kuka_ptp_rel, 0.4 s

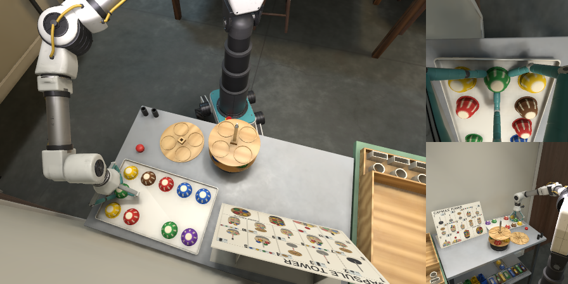R joints 58 70 -85 57 -85 62 48, 476 -608 -15, 0 -1 -100, -45 89 0, 49, tips 0 -30 169, 27 16 169, -27 15 169. Torso joints 418. Base. Camera 764 -328 879, -40 10 -91, 27 96 -1

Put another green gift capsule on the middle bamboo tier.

PTP_REL {A1 1.08, A2 1.07, A3 0.25, A4 1.74, A5 -0.72, A6 1.20, A7 0.90}
GRIP(33.9)
SET_thumb({thumb_x 0.0, thumb_y 1.6, thumb_z -0.5})
SET_index({index_x -1.6, index_y -0.6, index_z -0.5})
SET_middle({middle_x 1.6, middle_y -0.6, middle_z -0.6})
